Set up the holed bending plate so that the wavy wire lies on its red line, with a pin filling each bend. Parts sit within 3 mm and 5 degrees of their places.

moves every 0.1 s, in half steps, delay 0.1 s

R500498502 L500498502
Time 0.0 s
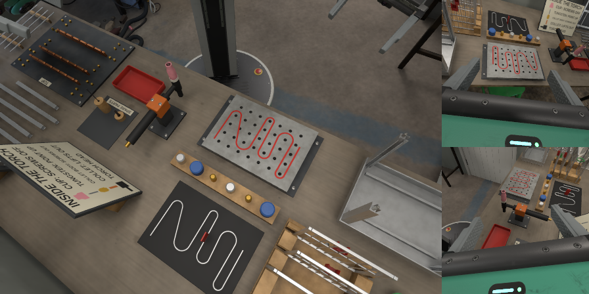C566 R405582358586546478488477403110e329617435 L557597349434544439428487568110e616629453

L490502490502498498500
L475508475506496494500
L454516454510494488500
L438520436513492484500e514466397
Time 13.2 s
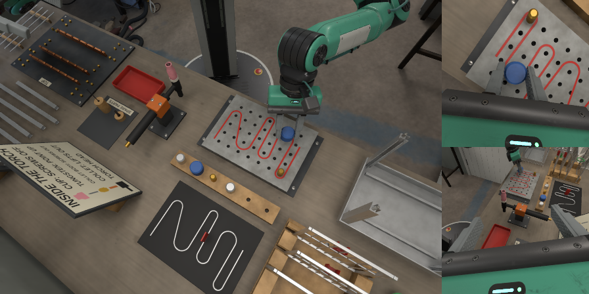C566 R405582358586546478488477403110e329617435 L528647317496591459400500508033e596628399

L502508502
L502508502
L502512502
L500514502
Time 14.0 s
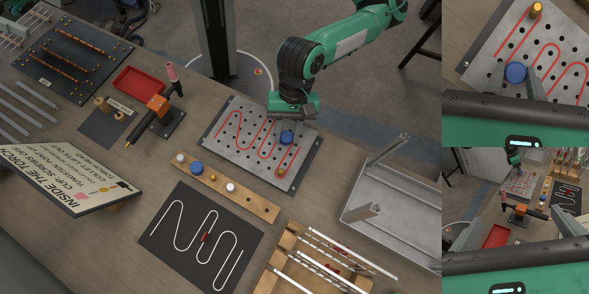C566 R405582358586546478488477403110e329617435 L528652317496591458400500508033e596629401

hold
L500500502500500500513
hold
hold
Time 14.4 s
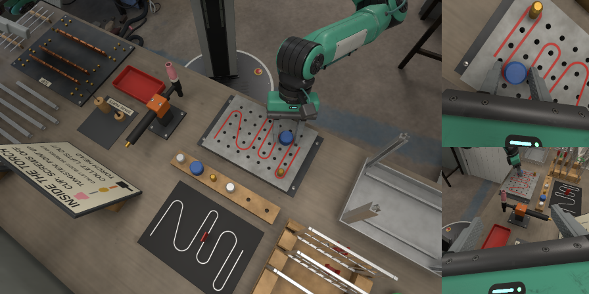C566 R405582358586546478488477403110e329617435 L528652317496591458400500508046e596629401

hold
L502490502
L502476502
L496454496
L486434488
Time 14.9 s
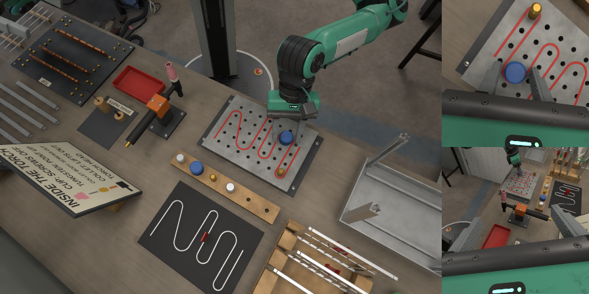C566 R405582358586546478488477403110e329617435 L528649317496591459400500508046e595628399

L465440469500504500500
L438466446500510500500
L422490431500514500490
L415498427498514500500
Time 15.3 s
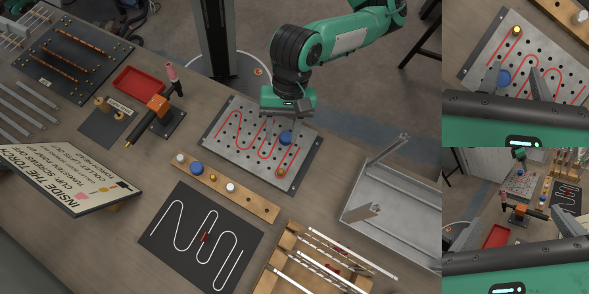C566 R405582358586546478488477403110e329617435 L518640309494591459401500513046e585624386

L415498429498514500500
L417498429498514502500
L424500433498512502500
L434504442498510500500
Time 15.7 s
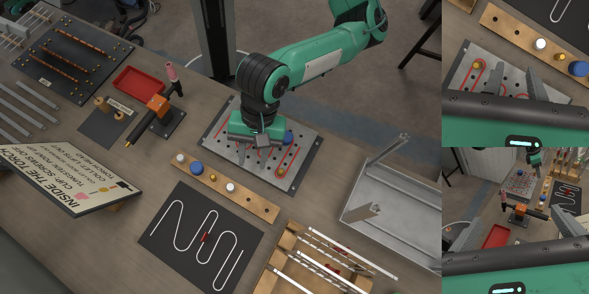C566 R405582358586546478488477403110e329617435 L500640294490591460403499522036e569620375

L453512460498508500500
L473522477
L492524490
hold
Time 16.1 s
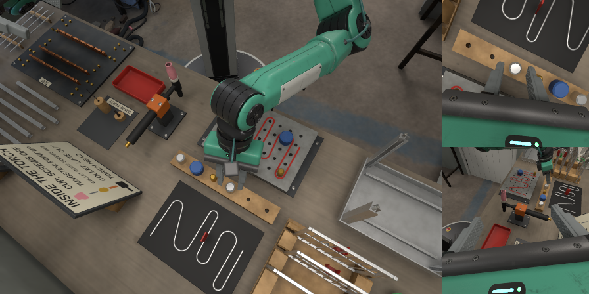C566 R404582358586546478488477403110e329617435 L491644286489591460404500527036e562619371

hold
hold
L500512502
L500524502e492516508
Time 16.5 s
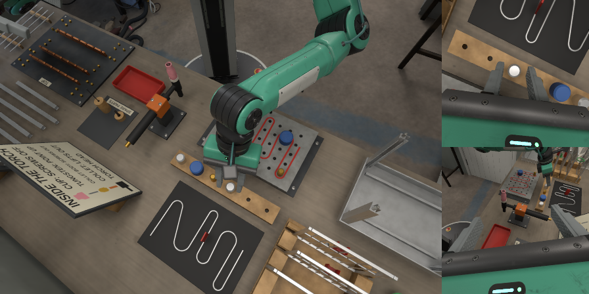C566 R405582358586546478488477403110e329617435 L491645286488591459404500527036e562620372

L502530504
L502528502
L502522502
L502514502
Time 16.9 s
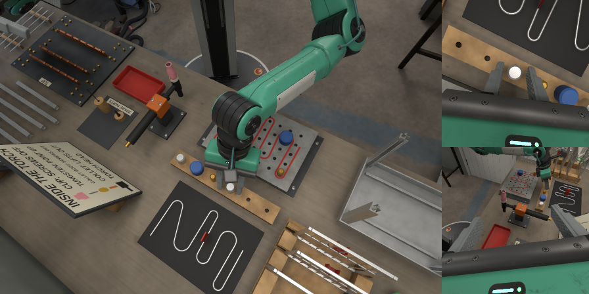C566 R405582358586546478488477403110e329617435 L491652286488591460404500527036e561623373

L502506502
hold
hold
L502498502500500500464
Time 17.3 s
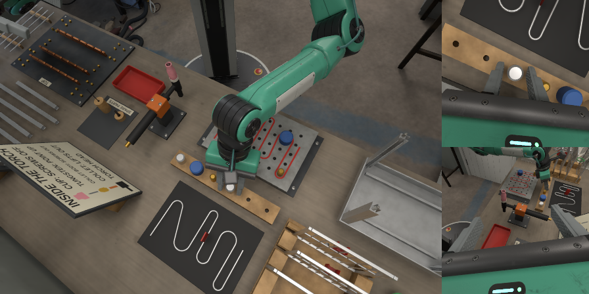C566 R405582358586546478488477403110e329617435 L491653286488591459404500527036e561623374

hold
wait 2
L502496502
L502484502
L502470504
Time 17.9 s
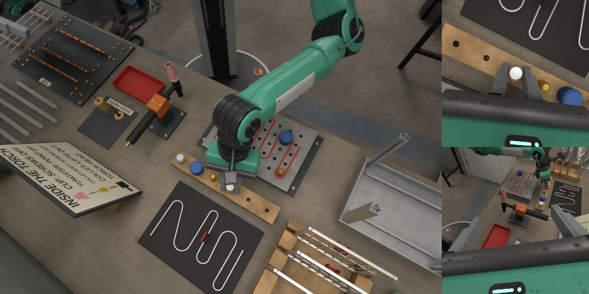C566 R405582358586546478488477403110e329617435 L491652286489591460404500527022e561623374

L506448508
L515434516
L537444539500496500500
L560466564500492500500
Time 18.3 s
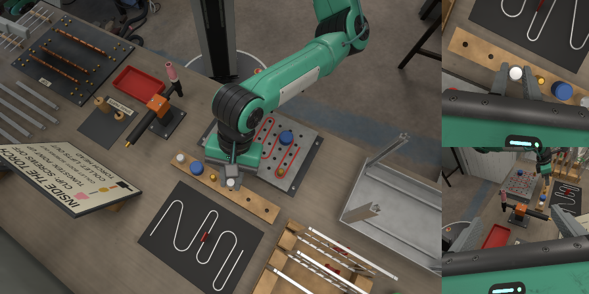C566 R404582358586546478488477403110e329617435 L493642288489591459404500526023e565620373

L575486577500490500500
L577496579500490500500e570526554
L567514572502490500500
L552526556502492500500
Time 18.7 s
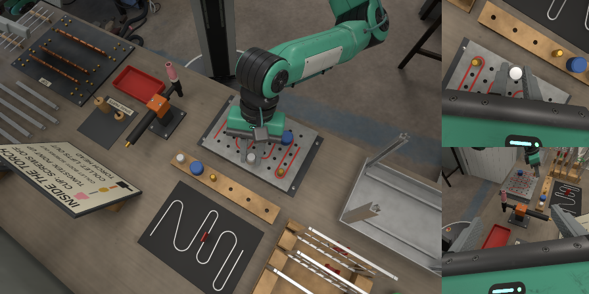C566 R405582358586546478488477403110e329617435 L508639303491590458402500520023e580625383

L531536535
L515536516
L504522504
hold
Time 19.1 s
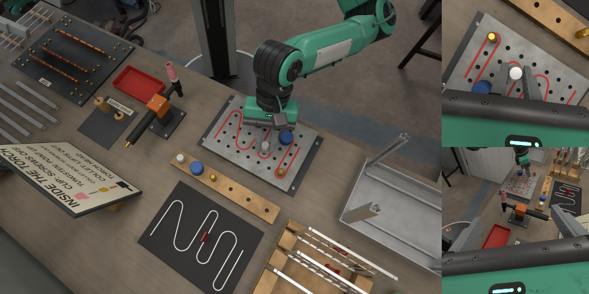C566 R405582358586546478488477403110e329617435 L513646309493591459401500517023e584628389

hold
hold
L502500502
L502504502
L502508502
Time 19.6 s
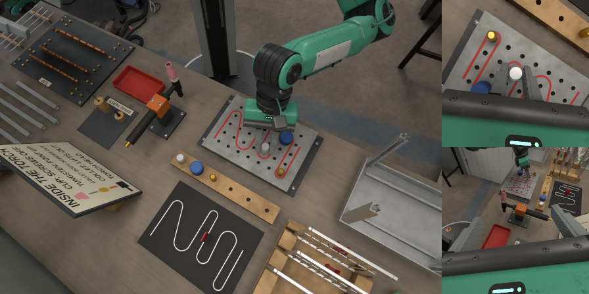C566 R405582358586546478488477403110e329617435 L513647309493591459401500517023e584628389

L502508502
L502512504
L502514504
L500516502
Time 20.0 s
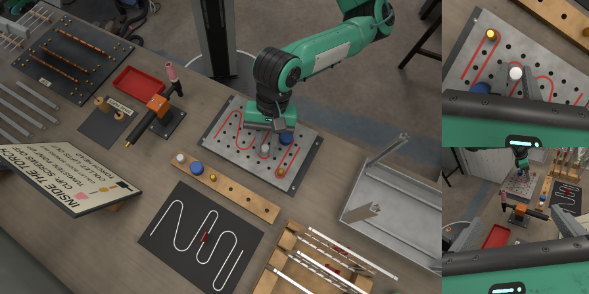C566 R405582358586546478488477403110e329617435 L513650309493591459401500517023e585629390

L500516502
hold
hold
L502500502
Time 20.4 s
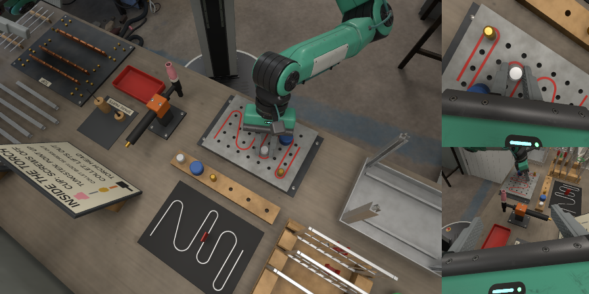C566 R405582358586546478488477403110e329617435 L513652309493591459401500517023e584629391

hold
L502500502500500500513
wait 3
L502496502
L502484502
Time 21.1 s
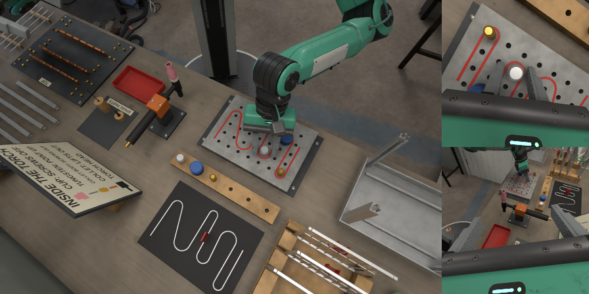C566 R405582358586546478488477403110e329617435 L513652309493591459401500517035e585629391

L500464500
L488442494500502500500
L472432487500504500500
L443452472500508500500
